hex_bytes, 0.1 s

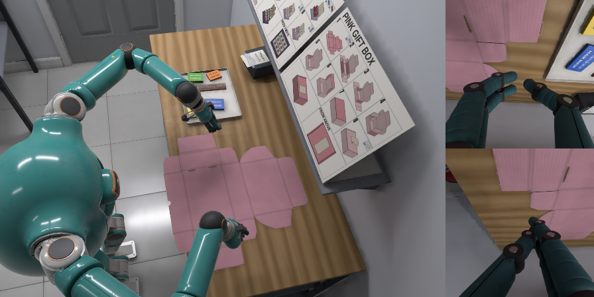R 142 1154 348, 45 89 10, -22 0 98, 0, tips 0 23 143, 12 23 157, -12 23 157. L 49 1168 802, 44 89 10, -22 0 97, 9, tips 0 14 144, 12 -12 145, -12 -12 145. Base. Camera 2120, 6 86 51, 100 -7 0

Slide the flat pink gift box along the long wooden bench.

8137F58E8800800800FFF80080080080080080080080080081A7E68DA800800800E9E80083181D8007E380D8007E280D800800800
